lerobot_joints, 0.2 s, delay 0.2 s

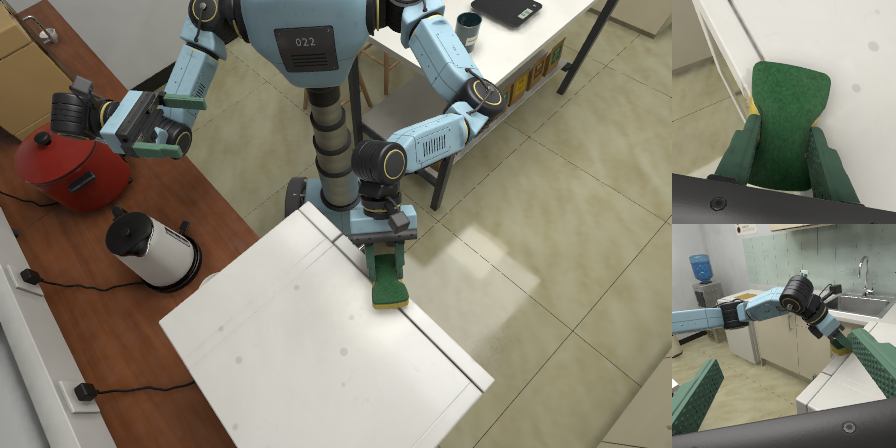R joints 57 24 -1 96 -72 88 -35, 463 -153 510, 8 99 -7, 99 -7 14, 110. L joints 79 28 -61 82 -135 86 50, 653 189 315, 65 6 -76, 11 -99 1, 39. Torso joints 354. Camera 880 179 969, -44 -12 -89, -6 99 -11
{"right_j1.pos": 56.6, "right_j2.pos": 23.7, "right_j3.pos": -1.4, "right_j4.pos": 96.4, "right_j5.pos": -72.3, "right_j6.pos": 87.7, "right_j7.pos": -35.4, "right_grip.pos": 100, "left_j1.pos": 79.2, "left_j2.pos": 28.1, "left_j3.pos": -61.4, "left_j4.pos": 82.2, "left_j5.pos": -135.4, "left_j6.pos": 85.9, "left_j7.pos": 50.3, "left_grip.pos": 35, "t1.pos": 354.0}

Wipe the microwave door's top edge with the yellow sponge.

{"right_j1.pos": 56.6, "right_j2.pos": 23.8, "right_j3.pos": -1.3, "right_j4.pos": 96.3, "right_j5.pos": -72.3, "right_j6.pos": 87.7, "right_j7.pos": -35.5, "right_grip.pos": 100, "left_j1.pos": 78.5, "left_j2.pos": 25.6, "left_j3.pos": -62.7, "left_j4.pos": 93.9, "left_j5.pos": -136.3, "left_j6.pos": 95.3, "left_j7.pos": 60.7, "left_grip.pos": 33, "t1.pos": 353.8}
